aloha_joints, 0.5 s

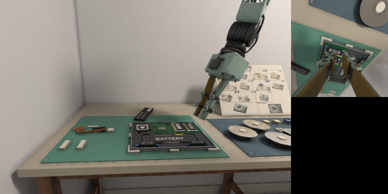R joints 59 41 125 78 26 -145, 498 -491 82, 43 11 -90, -20 98 3, 20. Torso joints 149. Base. Camera 762 57 288, -7 -97 -25, -100 6 1
[1.022, 0.724, 2.178, 1.367, 0.448, -2.531, 0.11, 0.149, 0.000, 0.000, 0.000]

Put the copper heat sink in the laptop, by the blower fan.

[1.020, 0.724, 2.177, 1.361, 0.446, -2.524, 0.11, 0.149, 0.095, 0.000, 0.000]
